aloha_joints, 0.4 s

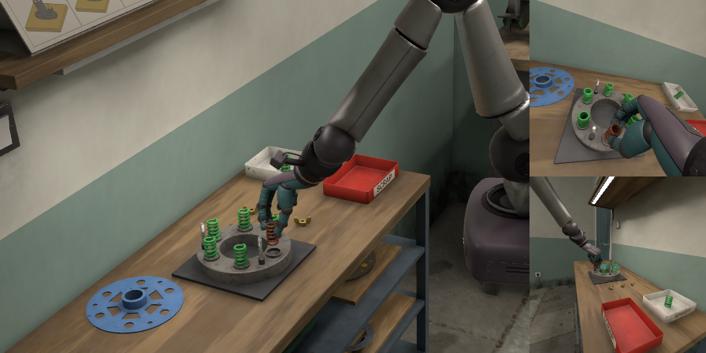R joints -13 22 3 120 94 -22 -40, 530 81 944, 20 23 -95, 76 -65 0, 18, tips 14 29 124, 24 61 126, 6 62 125, -10 41 58, -21 40 52. Torso joints 676. Camera 80 1542 1815, 27 -85 -44, -96 -26 -8
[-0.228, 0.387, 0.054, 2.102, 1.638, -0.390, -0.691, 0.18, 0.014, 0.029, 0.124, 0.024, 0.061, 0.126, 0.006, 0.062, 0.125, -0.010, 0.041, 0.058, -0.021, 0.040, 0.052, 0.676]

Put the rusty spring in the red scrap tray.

[-0.095, 0.222, 0.060, 2.148, 1.932, -0.423, -0.982, 0.03, 0.017, 0.043, 0.120, 0.022, 0.052, 0.123, 0.005, 0.055, 0.122, -0.010, 0.044, 0.055, -0.021, 0.042, 0.051, 0.676]
